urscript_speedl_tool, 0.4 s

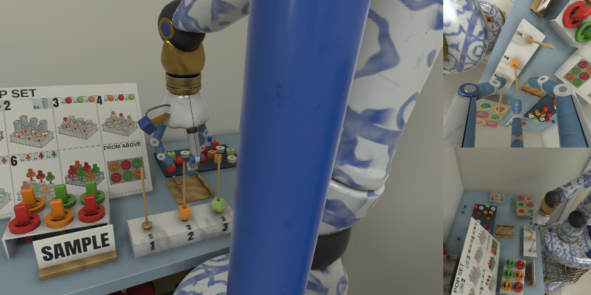R -59 261 531, 0 99 15, -44 -13 89, 45, tips 0 -30 147, 26 15 147, -27 15 147. Base. Camera 438, 2 40 92, 100 -5 0

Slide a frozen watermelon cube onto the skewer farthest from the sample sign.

speedl(in_tool([-0.047, 0.109, -0.052, 0.05, -0.01, -0.34]), a=5)
rq_move(199)
set_thumb([0.000, 0.011, -0.003])
set_index([-0.009, -0.006, -0.003])
set_middle([0.009, -0.003, -0.003])
set_base([0.000, 0.000, 0.000])
